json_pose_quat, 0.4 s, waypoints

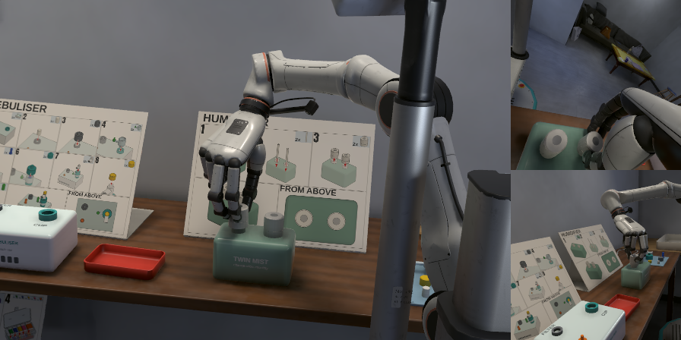R 421 376 146, 0 -1 -100, -83 55 -1, 29, tips 20 39 176, 33 89 178, 8 90 177, -14 60 80, -31 59 72. Camera -992 379 688, 95 -2 -31, -1 -100 5
{"arm": {"position": [0.421, 0.376, 0.146], "rotation": [0.003, 0.473, -0.881, 0.005], "gripper": 0.029, "thumb": [0.020, 0.039, 0.176], "index": [0.033, 0.089, 0.178], "middle": [0.008, 0.090, 0.177], "ring": [-0.014, 0.060, 0.080], "little": [-0.031, 0.059, 0.072]}}

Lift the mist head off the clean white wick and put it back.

{"arm": {"position": [0.421, 0.376, 0.136], "rotation": [0.002, 0.473, -0.881, 0.004], "gripper": 0.015, "thumb": [0.025, 0.076, 0.163], "index": [0.030, 0.070, 0.172], "middle": [0.008, 0.071, 0.169], "ring": [-0.014, 0.061, 0.079], "little": [-0.030, 0.059, 0.073]}}
